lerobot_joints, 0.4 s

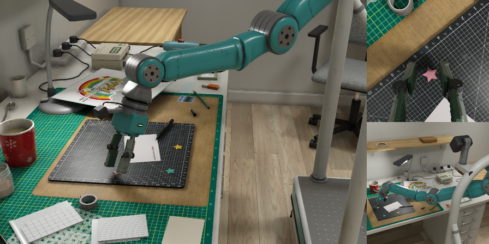R joints -38 53 38 8 -66 162, 972 564 779, 26 36 -90, 81 -59 0, 33. Camera 712 1449 1344, 10 -89 -45, -99 -11 0
{"j1.pos": -38.2, "j2.pos": 53.1, "j3.pos": 37.8, "j4.pos": 7.7, "j5.pos": -65.6, "j6.pos": 162.5, "grip.pos": 34}

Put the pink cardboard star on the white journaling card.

{"j1.pos": -38.2, "j2.pos": 54.0, "j3.pos": 35.3, "j4.pos": 7.6, "j5.pos": -64.0, "j6.pos": 162.8, "grip.pos": 34}
